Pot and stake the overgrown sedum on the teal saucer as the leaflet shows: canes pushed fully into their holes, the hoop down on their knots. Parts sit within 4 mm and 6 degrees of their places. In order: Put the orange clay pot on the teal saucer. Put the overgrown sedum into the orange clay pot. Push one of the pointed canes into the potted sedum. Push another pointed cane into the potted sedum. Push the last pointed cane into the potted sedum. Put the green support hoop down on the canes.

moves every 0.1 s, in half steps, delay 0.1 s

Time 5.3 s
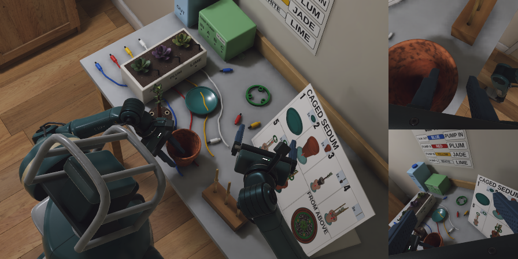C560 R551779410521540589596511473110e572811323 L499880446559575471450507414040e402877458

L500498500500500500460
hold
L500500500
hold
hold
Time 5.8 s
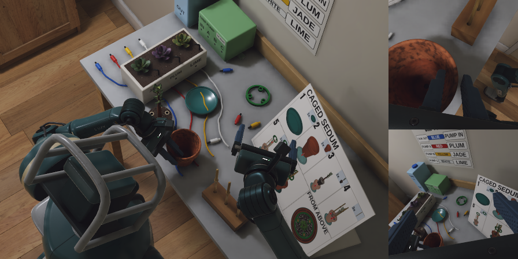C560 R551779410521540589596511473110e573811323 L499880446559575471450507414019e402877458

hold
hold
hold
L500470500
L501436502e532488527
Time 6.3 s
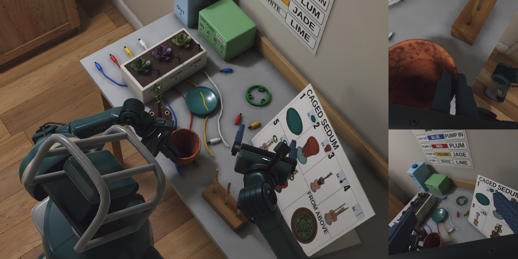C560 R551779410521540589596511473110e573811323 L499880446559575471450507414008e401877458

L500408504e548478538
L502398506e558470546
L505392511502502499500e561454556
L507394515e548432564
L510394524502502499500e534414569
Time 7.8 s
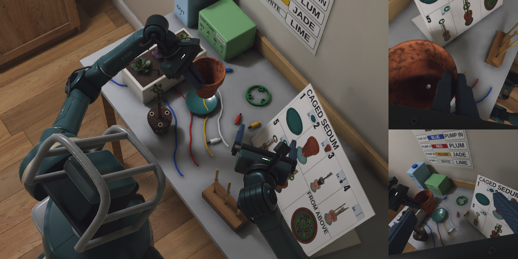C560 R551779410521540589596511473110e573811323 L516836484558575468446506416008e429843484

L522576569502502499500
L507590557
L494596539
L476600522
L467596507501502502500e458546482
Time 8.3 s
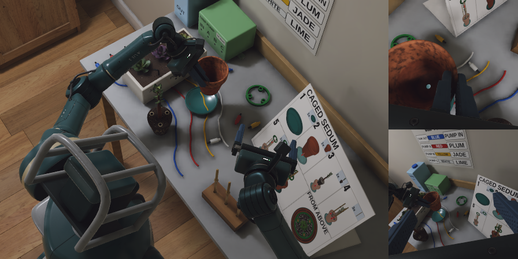C560 R551779410521540589596511473110e573811323 L518858499558575468445507417008e429848482

L467578500
L478556495
L489528498
L496510498502500499500
hold
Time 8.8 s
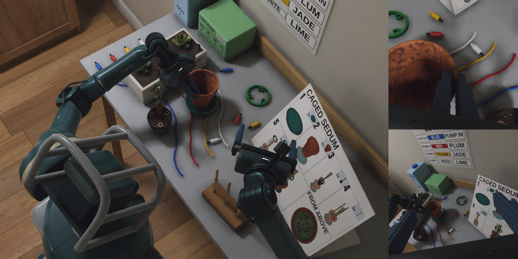C560 R551779410521540589596511473110e572811323 L512873499557576468444506417008e421856479

L500498500
hold
hold
L500506500502500499500
L500514500503500498500
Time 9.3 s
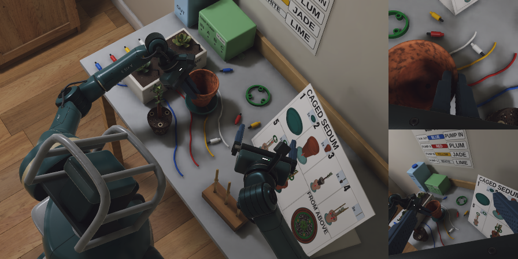C560 R551779410521540589596511473110e572811323 L512874499557576468444507417008e421856479

L500518500
L500514500
L500510500
L500508500
L500506500
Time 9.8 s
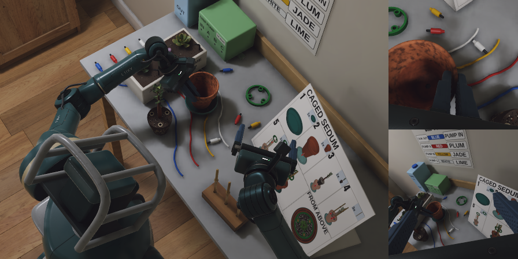C560 R551779410521540589596511473110e572811323 L513878499557576469444508417008e420857478

hold
hold
L500500500
L500502500500500500520
hold
hold
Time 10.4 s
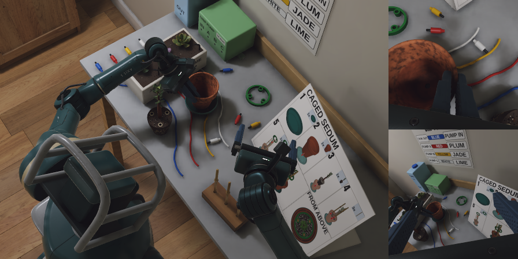C560 R551779410521540589596511473110e572811323 L513878499558576469444509417012e419858478

hold
hold
hold
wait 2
L495476503500500500507
L488450507
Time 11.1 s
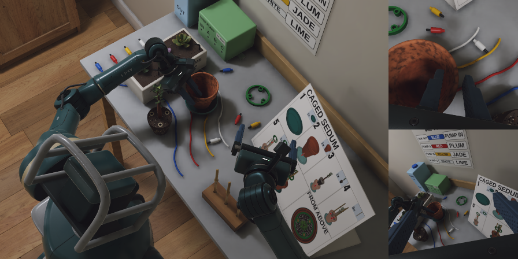C560 R551779410521540589596511473110e572811323 L512878499557576469444509417028e419858478

L481428515498496497500
L474420519497490495517
L464418532495486492500
L452428544494482490500
L439452553493478488500e450490499
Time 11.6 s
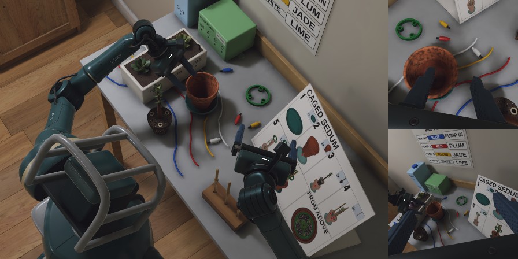C560 R551779410521540589596511473110e572811323 L505859504563572472451509413052e415852481

L425476550493478488500e433500488
L414498526490478488500
L412504499491476486500
L423502468493478488500e403530448
L435498449493480488500e435556435
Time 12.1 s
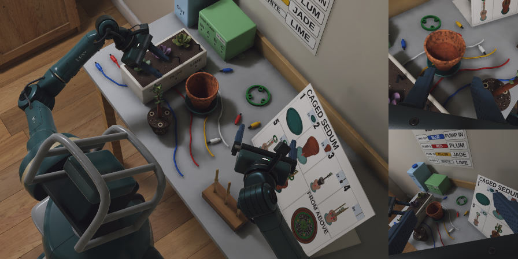C560 R551779410521540589596511473110e573811323 L484855511576562482472507404052e395851476

L447506434491480489500e448570422
L454514423491478489500e451568411
L468530416493478488500e461570401
L486546419494480490500e474570396
L503552437493484493500
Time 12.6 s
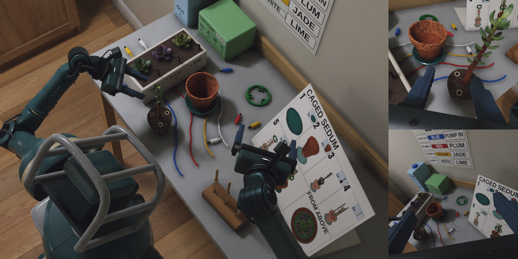C560 R551779410521540589596511473110e573811323 L473858493585553494492503400052e380867455

L514548458494490494500
L515534479498496497500
L507514493499498498500
hold
hold
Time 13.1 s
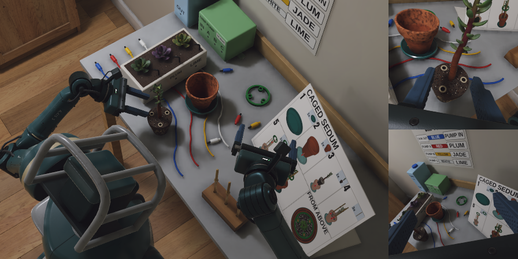C560 R551779410521540589596511473110e573811323 L475867485587550499499500400052e378876441

L503502498
L518510498496500500500
L532518499494500502500
L542520499491500501500
L545520500491500501500
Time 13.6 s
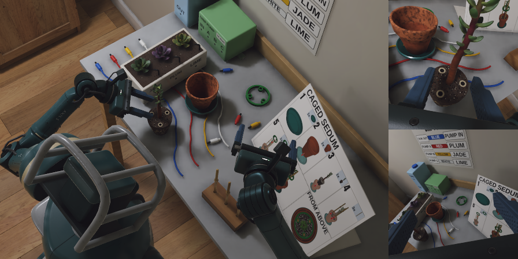C560 R551779410521540589596511473110e572811323 L479869485586550497499497400052e380876442

L538516500
L526510500497498499500
L513504499
L504502500500500500500
hold
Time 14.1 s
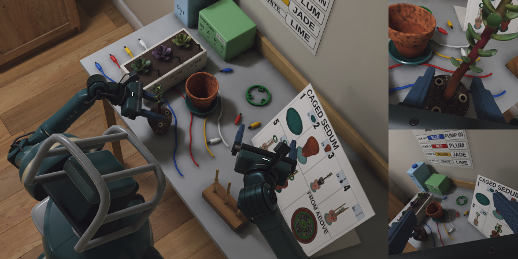C560 R551779410521540589596511473110e572811323 L487872485587550496499493400052e385878446

L500500500500500500460
L500500500500500500460
L500500500500500500460
L500500500500500500461
hold
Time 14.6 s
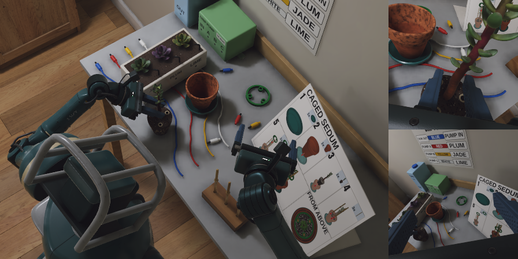C560 R551779410521540589596511473110e572811323 L487872485586550496499493400025e385878446

hold
hold
hold
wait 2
L500476500500498500500
L504448502500494500500
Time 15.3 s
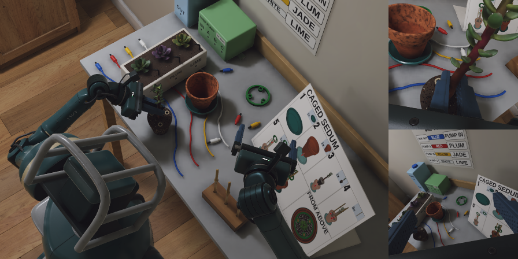C560 R551779410521540589596511473110e572811323 L487872485586550496499492400011e385878446

L514420508500484500500
L524408516500476500500
L535406525500470500500e542472566
L541414535502466499500e555470569
L552426545501464497500e568470566
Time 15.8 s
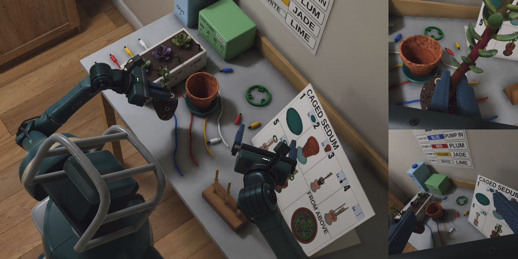C560 R551779410521540589596511473110e573811323 L493851489585551512518492402011e390872458

L559440553501464497500e578470560
L569460561499466498500e589476548
L575480566499466498500e594484533
L578502567500468500500e591494516
L573520560502472499500
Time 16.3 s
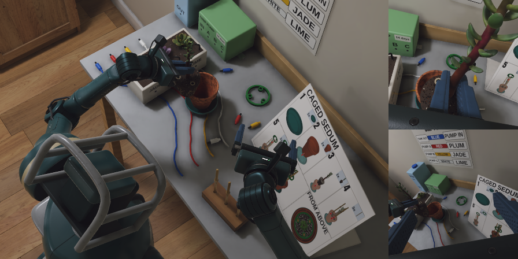C560 R551779410521540589596511473110e572811323 L510840504578550538548492412011e411865472

L553540542502480499500
L528558522499490498500
L511560510
L502550503
L500530500
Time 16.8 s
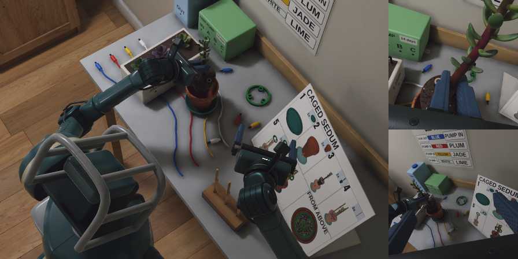C560 R551779410521540589596511473110e572811323 L520851512573550547558492419011e421868470

hold
L499500498
hold
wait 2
L500522500
L500544500
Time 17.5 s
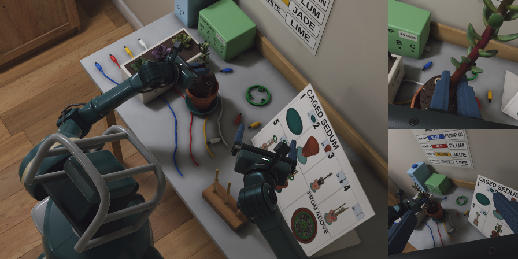C560 R551779410521540589596511473110e572811323 L519854512573550547558492419011e420870469

L500558500498500501500
L498554501
L500542500
L499528498
L499520498
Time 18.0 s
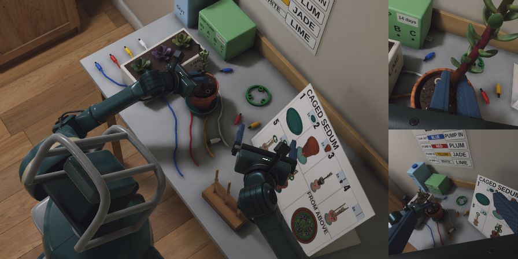C560 R551779410521540589596511473110e573811323 L519866512573550547558492419011e416874464

L500514500
L500508500
hold
hold
L500504500500500500523
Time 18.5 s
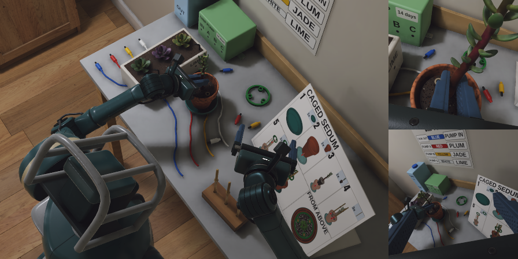C560 R551779410521540589596511473110e572811323 L519869512573550547558492419011e415875463

hold
hold
hold
hold
L500498500
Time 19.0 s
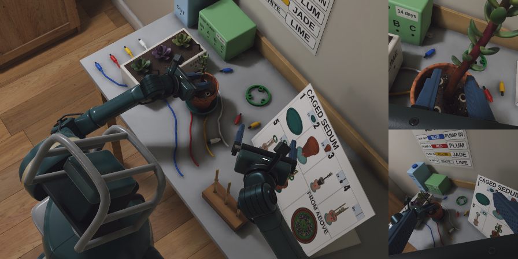C560 R551779410521540589596511473110e573811323 L519870512573550547558492419034e415875463

hold
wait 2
L479494485500500500518
L460488466
L464482440500510504500
L484480418502522506487
